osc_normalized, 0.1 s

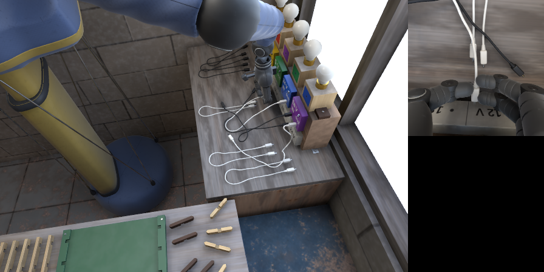R 748 -358 824, 9 -2 -100, 24 97 0, 4, tips 0 -15 158, 15 9 159, -15 14 160. Camera 297 -1047 1683, 14 57 -81, 93 -36 -10

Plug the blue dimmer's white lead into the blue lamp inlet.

[-0.028, 0.000, 0.139, 0.001, 0.005, 0.014, 1.00, 0.000, 0.000, 0.000, 0.000, 0.000, 0.000, 0.000, 0.000, 0.000]
